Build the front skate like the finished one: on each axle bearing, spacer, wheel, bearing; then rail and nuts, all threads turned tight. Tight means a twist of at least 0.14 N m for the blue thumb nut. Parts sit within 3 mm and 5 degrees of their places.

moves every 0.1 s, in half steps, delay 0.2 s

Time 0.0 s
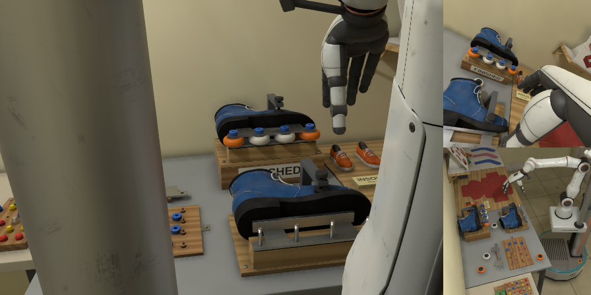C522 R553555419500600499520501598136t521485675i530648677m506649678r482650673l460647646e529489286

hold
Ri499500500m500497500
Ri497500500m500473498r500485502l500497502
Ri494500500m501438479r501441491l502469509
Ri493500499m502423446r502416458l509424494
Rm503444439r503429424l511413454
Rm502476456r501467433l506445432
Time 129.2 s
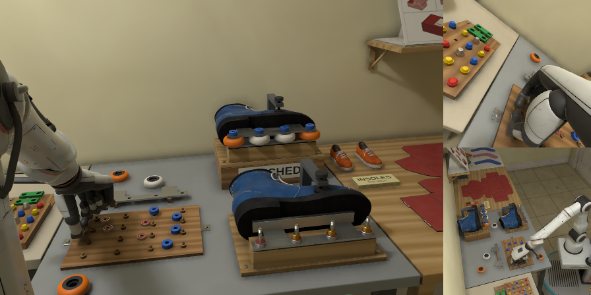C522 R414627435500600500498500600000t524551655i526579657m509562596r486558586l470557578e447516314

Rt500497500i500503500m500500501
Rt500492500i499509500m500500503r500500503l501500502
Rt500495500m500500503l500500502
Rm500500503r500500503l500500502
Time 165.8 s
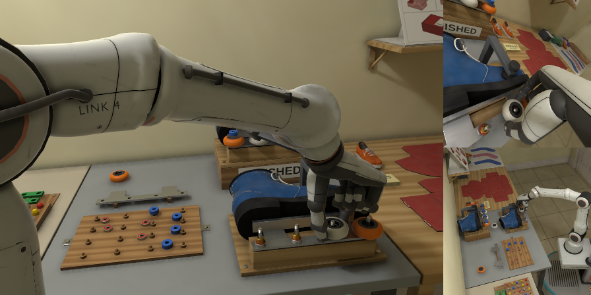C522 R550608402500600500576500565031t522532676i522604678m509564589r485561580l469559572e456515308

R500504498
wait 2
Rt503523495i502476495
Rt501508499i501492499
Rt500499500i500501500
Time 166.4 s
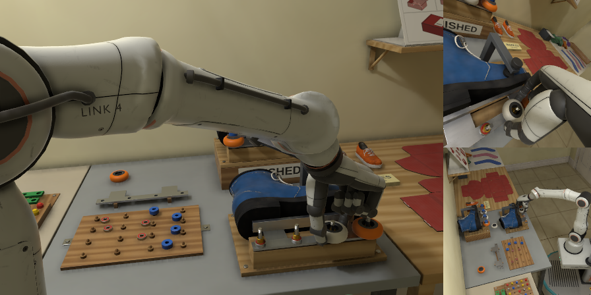C522 R550610402500600500576500565031t522532676i522603678m509564589r485561580l469559572e457515308

Ri500501500
Rt500498500i500502500
Rt500498500i500502500
Rt499496500i500504500
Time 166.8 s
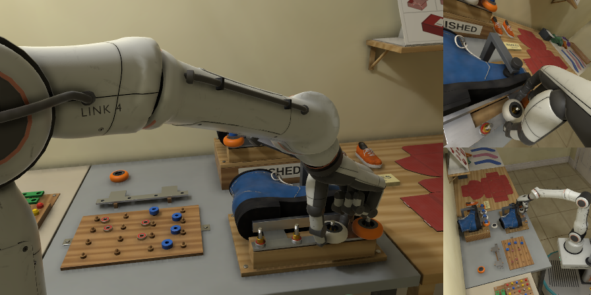C522 R550610402500600500576500565034t523530676i522606678m509564589r485561580l469559572e457515308

Rt500497500
Ri500504500
Rr501500500l499500500
R500498500
R500484500
R500468500t499499500m500500502r500499501l501499501
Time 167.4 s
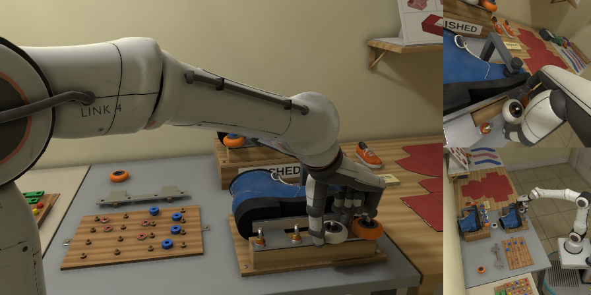C522 R550610402500600500576500565040t523526677i522610678m509564589r486561580l468559572e457515308

R500450500i500498500m500499508r500500505l500500504
R498440498t499496500i499501500m500499508r499498505l501498505
R491430497t499490500i499507500m500500509r499498510l502497508
R481428497500502502500t500485500i500513500m499500508l502498507
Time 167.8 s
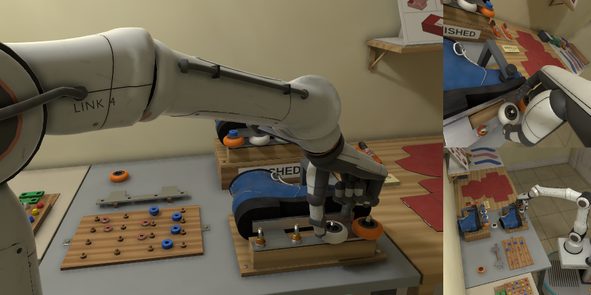C522 R550602402500600500576500564040t522525677i522610678m509563594r486560583l468559574e456515307

R460426503503506504500t500483500i500516500m499499507r500499507l501501504
R437432511505506503500t500482500i500517500l500500503
R424444528505506503500t500486500i500514500m500499502r500500502
R425460548503506504500i500508500r500500501
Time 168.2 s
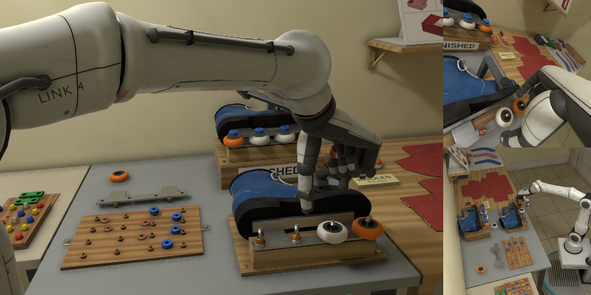C522 R544587402499600502578500562064t521508677i521625678m508562604r486558592l469557582e451515303

R444476573503506504500r500500501l501500501
R468488591503506504500l501500501
R482498603503506506500
R490500603505506505500
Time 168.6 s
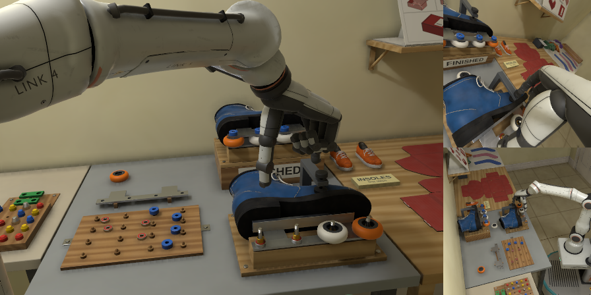C522 R531579414498600504581499558081t521497677i521636678m509561605r486557593l470556584e449515301

R494500603507506503500
R496500602507506503500
R502504603507506503500
R510508600507506503500
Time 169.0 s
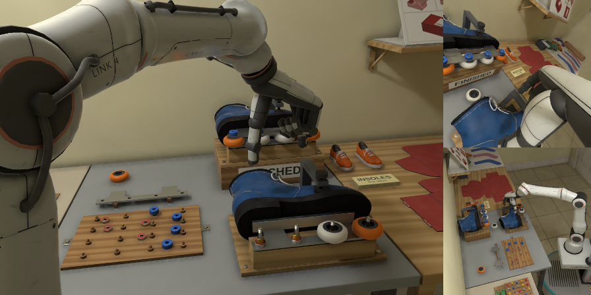C522 R528579440495600507585500553081t521497677i521636678m509561605r486557594l470556584e460517321

R521514596507506503500
R529524592507506503500
R528546578506504501500
R522568563504504499500
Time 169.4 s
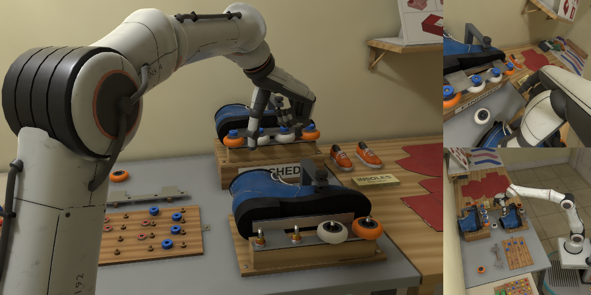C522 R531581459493599509587501550081t521497677i521636678m509561605r486557594l470556584e466523335

R511586539504502499500
R504594522
R498590511
R495580507
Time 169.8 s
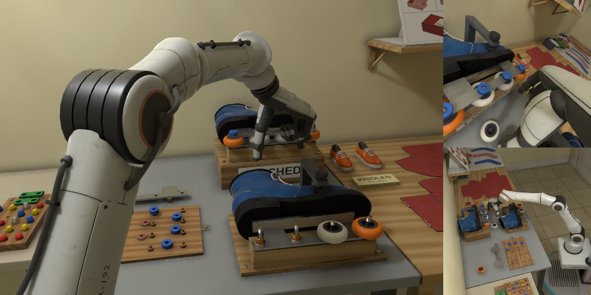C522 R535597471493599511588501548081t521497677i521636678m509561605r486557594l470556584e471531349

R496564503
R498552500
R498528500
hold
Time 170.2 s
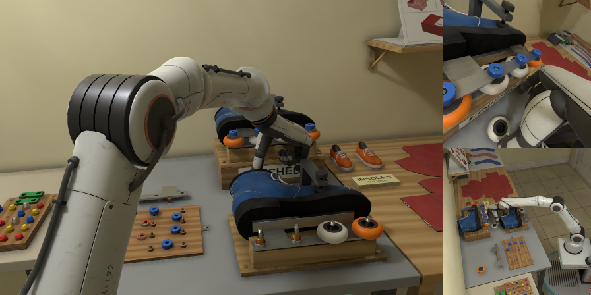C522 R534613473493599511588500548081t521497677i521636678m509561605r486557594l470556584e472533351

hold
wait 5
R498496498
hold
R500498498
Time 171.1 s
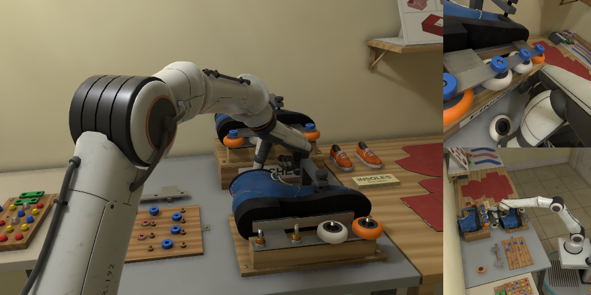C522 R534616473493599512588500548081t521497677i521636678m509561605r486557594l470556584e472533352

hold
R495510497
R487526498
R486538501
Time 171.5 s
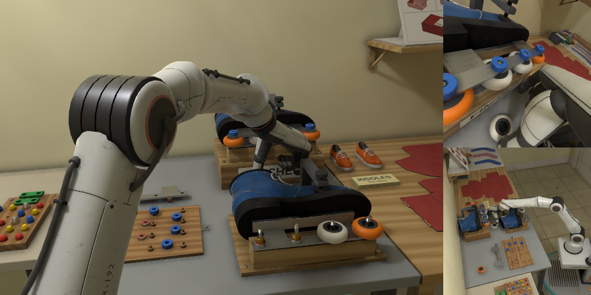C522 R534616473493599512588500548081t521497677i521636678m509561605r486557594l470556584e472533352

R490534502
R496526501
R498516500
R500510498
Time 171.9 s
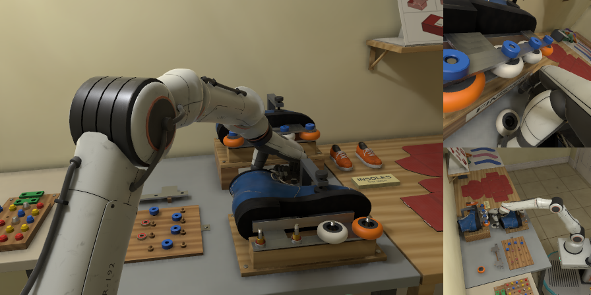C522 R532623474493599512588500548081t521497677i521636678m509561605r486557594l470556584e471534353

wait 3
Rt500505500i500496500
hold
Rt500505500i500496500
Rt500505500i500496500
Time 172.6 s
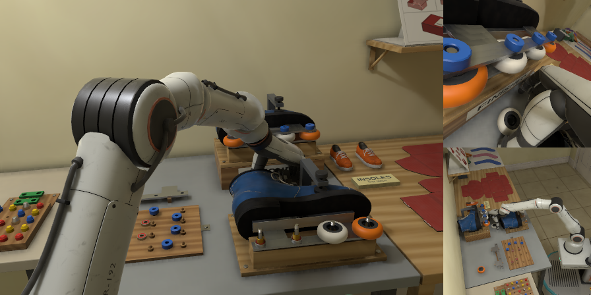C522 R532625474493599512588500548079t521498677i521635678m509561605r486557594l470556584e472534354

Rt500505500i500496500
Ri500496500
Rt500505500i500496500
Rt500505500i500496500
Ri500496500
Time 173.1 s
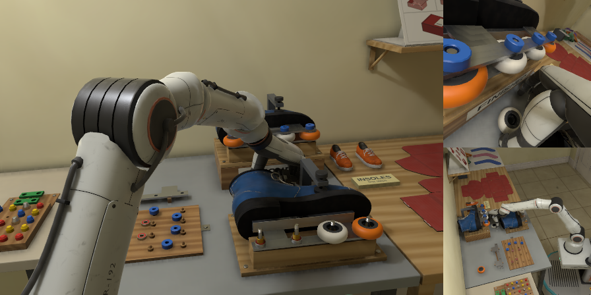C522 R532625474493599512588500548068t522505677i521628678m509561605r486557594l470556584e472534354

Rt500505500i500496500
Rt500505500i500496500
Ri500496500
Rt500505500i500496500
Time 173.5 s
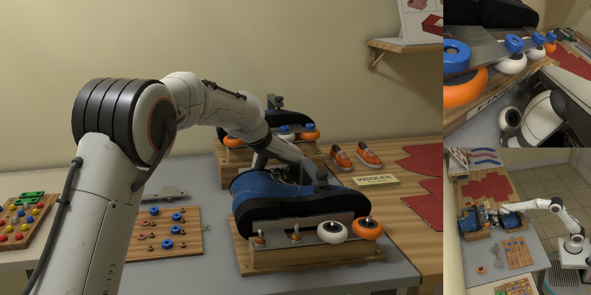C522 R532625474493599512588500548062t522509677i522623678m509561605r486557594l470556584e472534354

Rt500505500i500496500
Ri500496500
Rt500505500i500495500
Rt500505500i500495500
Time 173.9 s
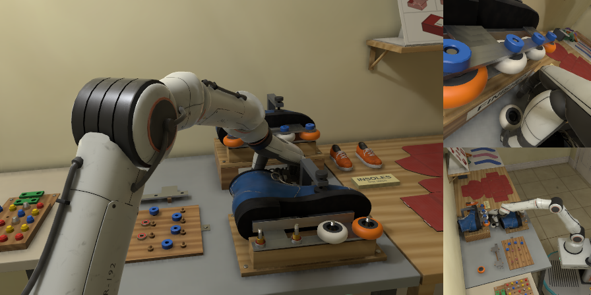C522 R532625474493599512588500548055t522514677i522618678m509561605r486557594l470556584e472534354

Ri500495500
Rt500505500i500495500
Ri500495500
Rt500505500i500495500
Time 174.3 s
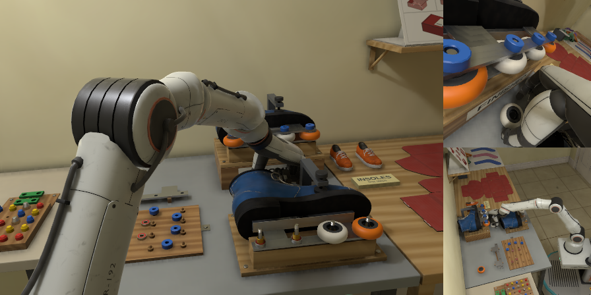C522 R532625474493599512588500548049t522517677i522613678m509561605r486557594l470556584e472534354

Rt500505500i500495500
Ri500494500
Rt500505500i500494500
Rt500505500i500494500
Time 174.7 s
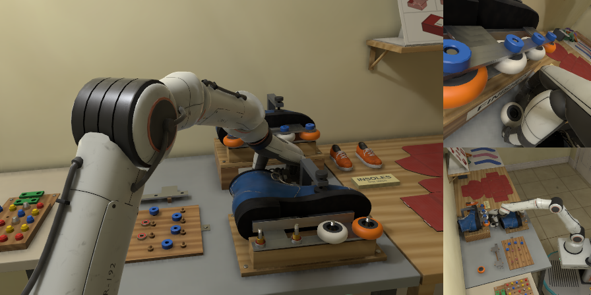C522 R532625474493599512588500548042t522521677i522607678m509561605r486557594l470556584e472534354

Rt500505500i500494500
Rt499506500i499494500
Rt500506500i500494499
Rt501517497i502483496m500501497r500500497l500500497
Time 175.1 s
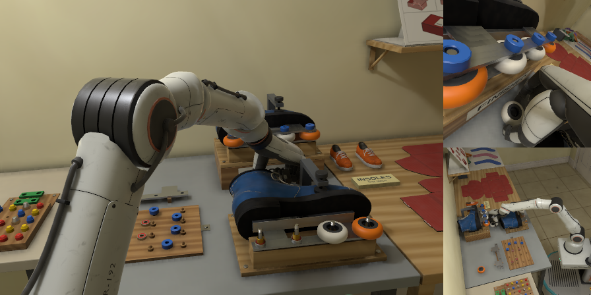C522 R532625474493599512588500548036t522524677i522601679m509561605r486557594l470556584e472534354

Rt502528494i504472492m500500495r500500496l501500496
Rt502533492i504470490r500500496l501501496
Rt502534492i504468490m500500495r500500496l501501496
Rm500500496r500500496
Rm500500496r500501496l500501497
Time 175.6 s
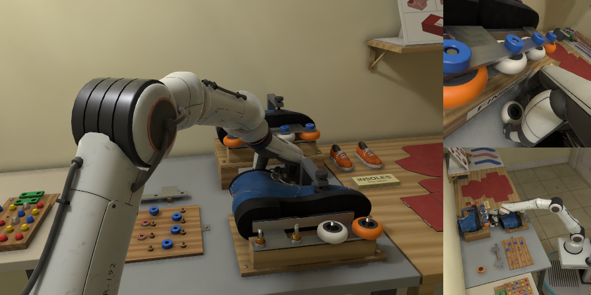C522 R532625474493599512588500548032t522526677i522599678m509562601r486557590l470556581e472534354

Rm500500496r500501496l500501497
Rm500500496r500501496l500501497
Rm500500496r500501496l500501497
R502488498m500501496r500501496l500501497
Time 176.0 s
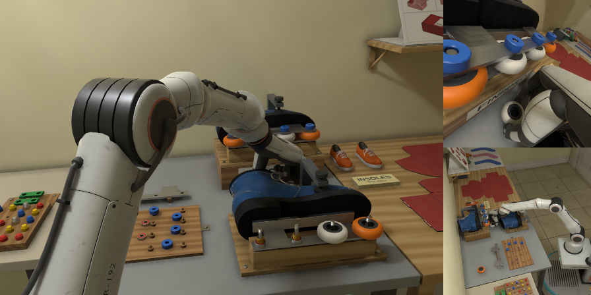C522 R532625474493599512588501548032t522526677i522598678m509562595r486558585l470558577e472534354

R504466497
R508436497m500502498r499502498l500501498
R509412494
R508400488
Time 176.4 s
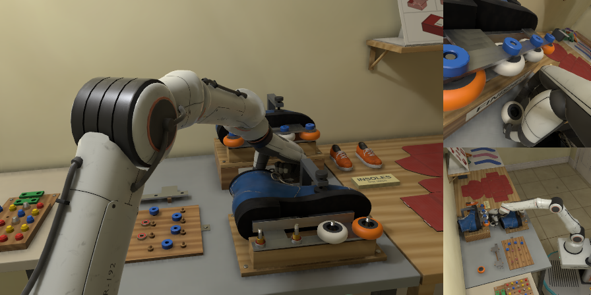C522 R532621473493599512588500548033t522526677i522598678m509563590r486559581l469559573e471533352

R505394485
R499398472
R489408451
R481428428500496500500
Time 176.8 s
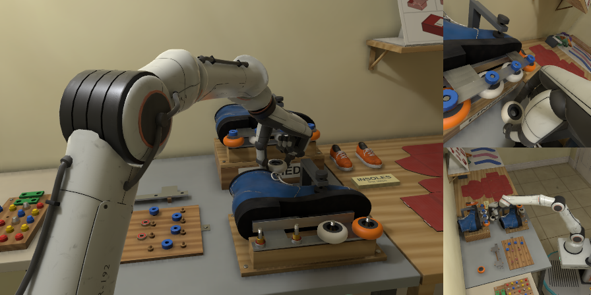C522 R534603472493599512588500548033t522526677i522598678m509564589r486560580l469560572e470530349

R476450411500492500500
R480470400498492500500
R489482394498492500500
R497490391498490500500
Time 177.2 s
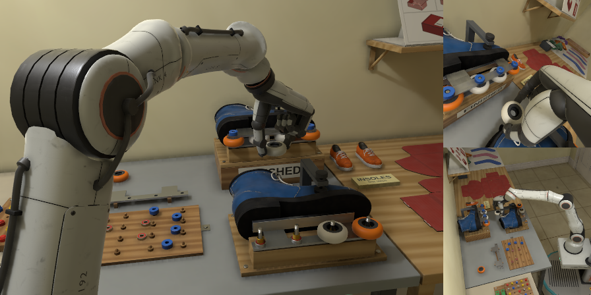C522 R530587458493599513587499550033t522526677i522598678m509564589r486560580l469560572e465522335

R502496390498490500500
R506498389498492502500
R506498389498492502500
R507502391498490500500
